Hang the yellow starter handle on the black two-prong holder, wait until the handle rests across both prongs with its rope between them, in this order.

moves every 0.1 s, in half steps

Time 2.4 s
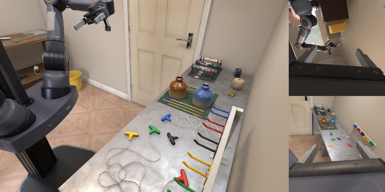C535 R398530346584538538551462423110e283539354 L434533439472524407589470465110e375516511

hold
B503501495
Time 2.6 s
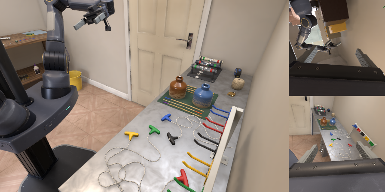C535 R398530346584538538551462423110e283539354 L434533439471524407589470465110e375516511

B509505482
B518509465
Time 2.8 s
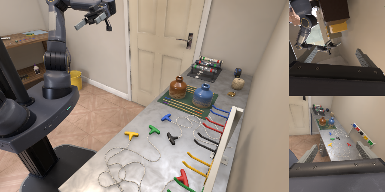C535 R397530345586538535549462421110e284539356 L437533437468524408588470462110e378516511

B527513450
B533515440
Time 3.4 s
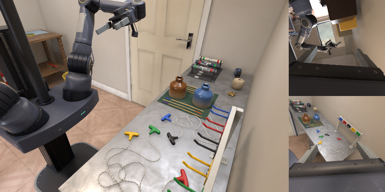C535 R400530338592538510526462411110e292539378 L463533416445523420574470440110e424516503

B523511457
B514507473
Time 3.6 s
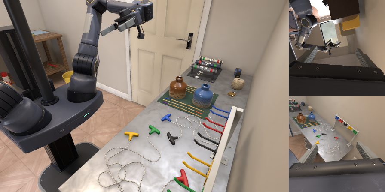C535 R401530336592538505521462410110e295539384 L468534410440523423571471436110e436516499

hold
hold
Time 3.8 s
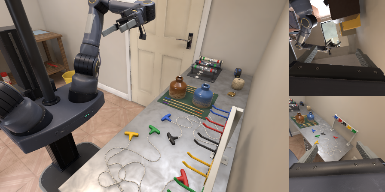C535 R400530336592538504520462410110e296539385 L468533409440524424570470435110e438516498

hold
hold
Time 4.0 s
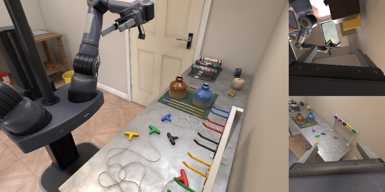C535 R399530336592538504520462410110e296539385 L467533410440524424570470435110e438516498

hold
L504518497503498499500
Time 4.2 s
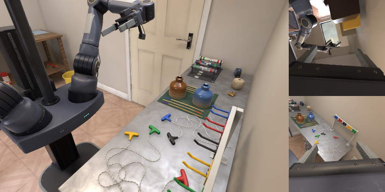C535 R400530336592538504520462410110e296539385 L468534410440524424570470435110e438516498

L508538493504496500500
L512558490509492500500
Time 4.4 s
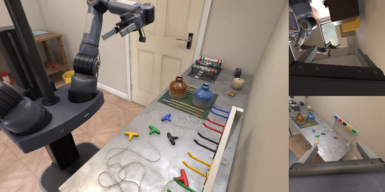C535 R400530336592538504520462410110e296539385 L469539409441525423572472436110e438515497

L515572488513488500500
L522586489516484499500
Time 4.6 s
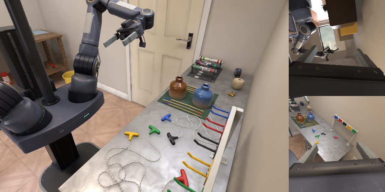C535 R400530336592538504520462410110e296539385 L470547407445529422575475438110e438514494

L526598489519482499500e502480461
L526604489523480499500
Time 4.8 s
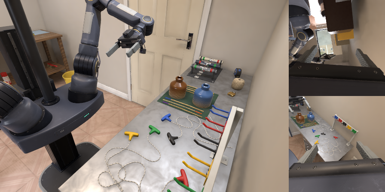C535 R400530336592538504520462410110e296539385 L473555407449533421578478441110e438511490

L526604489525480500478
L528604490526478498500
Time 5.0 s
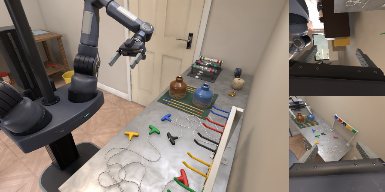C535 R400530336592538504520462410110e296539385 L476569405457542421583484446110e438508482

L530606491526476498500
L529604492528476499500
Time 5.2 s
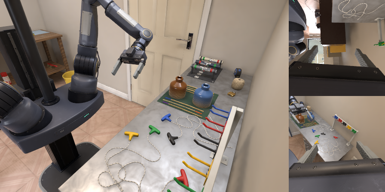C535 R400530336592538504520462410110e296539385 L479580404464550421587488452099e439505470

L530608491528476499500e525492382
L526608489528476499500e532502391
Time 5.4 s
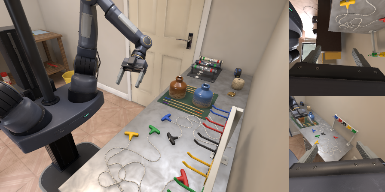C535 R400530336592538504520462410110e296539385 L482591403470558424591493459088e442504458

L524604488525476500500e535512403
L523604487525478500500e539520408
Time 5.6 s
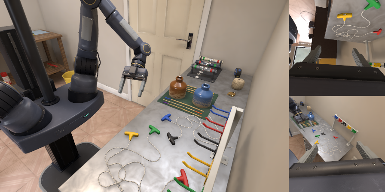C535 R400530336592538504520462410110e296539385 L484603401477565427594496466088e446505447

L522602484523480499500e539528412
L518604478523480499500e541534413
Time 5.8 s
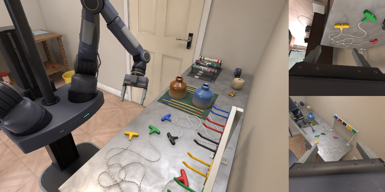C535 R400530336592538504520462410110e296539385 L486614399482571432596498473088e450508437

L516600474522482498500e539538417
L509584473517486498500e530536430
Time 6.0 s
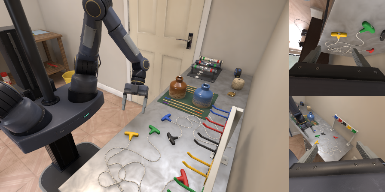C535 R400530336592538504520462409110e296539385 L488624396486576436598500479088e455512428

L505566473512488499500e522534444
L499546477e514526460
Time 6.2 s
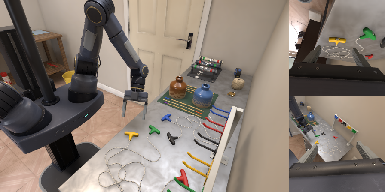C535 R400530336592538504520462409110e296539385 L488631394488578438598501482088e457516422

L499530481
L498516490501498498500
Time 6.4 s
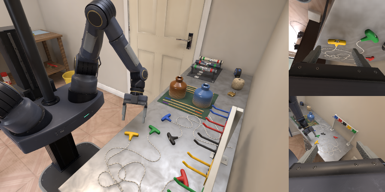C535 R400530336592538504520462409110e296539385 L488633392489578438598500483088e459519419

R499498502
hold
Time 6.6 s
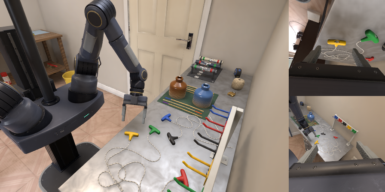C535 R400530336592538505520462410110e296539385 L488634392490578439599500484088e459519418

hold
L500500500
hold
L498506495500502500500
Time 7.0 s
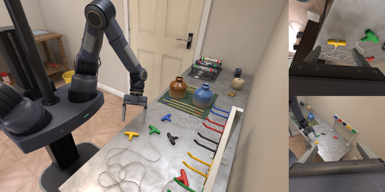C535 R400530336592538505520462410110e296539385 L488634391490578439599500483088e459519418

L496516487
L495528475
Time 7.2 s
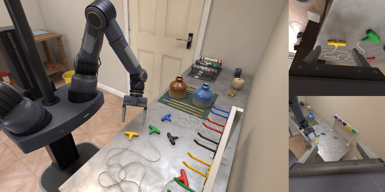C535 R400530336592538505520462410110e296539385 L487635390489578439598500483088e459520417

L494538468500502500500
L494540468
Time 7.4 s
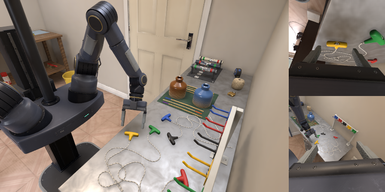C535 R400530336592538504520462410110e296539385 L487639386489578439598500482088e461523414

L494536472
L495524479
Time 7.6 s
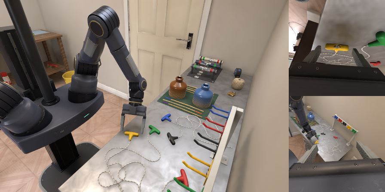C535 R400530336592538504520462409110e296539385 L486643383488578439598500482088e463526410

L497516489
L498508495
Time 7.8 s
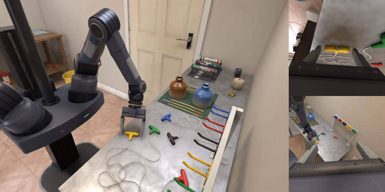C535 R400530336592538504520462409110e296539385 L486645381489578439598500482088e463527409

hold
hold
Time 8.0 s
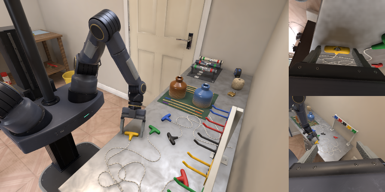C535 R400530336592538505520462409110e296539385 L486646381489578439598500482088e463528409

L499498502498500499460
L499498502498500499460
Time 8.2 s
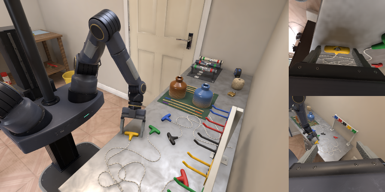C535 R400530336592538505520462409110e296539385 L486646381489578439598500482088e463528409

L499500502500500500460
hold
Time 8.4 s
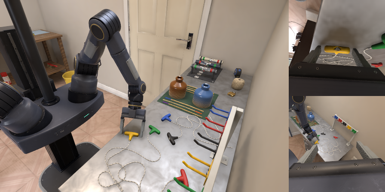C535 R400530336592538505520462409110e296539385 L486646381489578439598500482088e463528409

hold
L499498502500500500460
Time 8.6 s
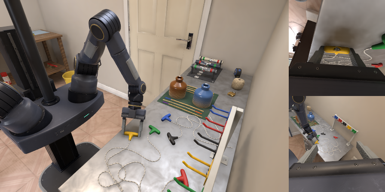C535 R400530336592538505520462409110e296539385 L486646381489578439598500482069e463528409

L499498502500500500490
L502498501500500500490
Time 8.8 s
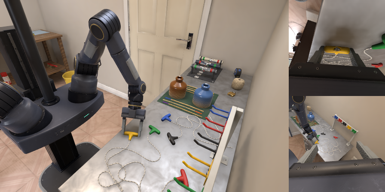C535 R400530336592538505520462409110e296539385 L486646381489578439598500482069e463528409

L502500501500500500490
L499500502
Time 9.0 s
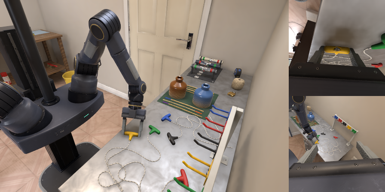C535 R400530336592538505520462409110e296539385 L486646381489578439598500482069e463528409

hold
hold
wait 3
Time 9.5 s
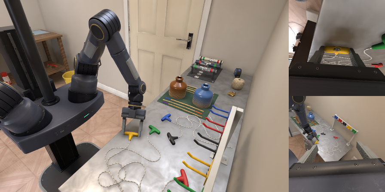C535 R400530336592538505520462409110e296539385 L486646381489578439598500482069e463528409

L500482500e487488502
L501460498498502499500e474472511
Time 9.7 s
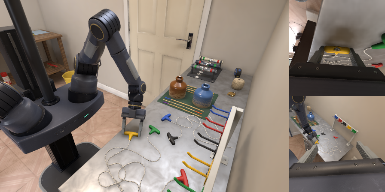C535 R400530336592538505520462409110e296539385 L486645381489578439598500482069e462527409

L501440494497506492500
L506428488496512482500
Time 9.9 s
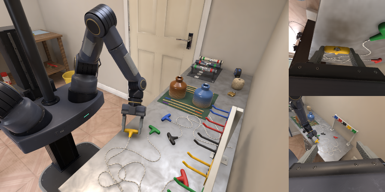C535 R400530336592538505520462409110e296539385 L486638381489578438598497480069e458523412

L513418480495522466500
L519416472495530453500e433450542
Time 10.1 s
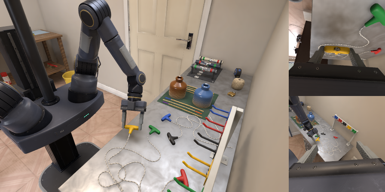C535 R400530336592538505520462409110e296539385 L487630378493578438595486473069e452517416

L525418466495534445500e435458538
L527426462497534444500
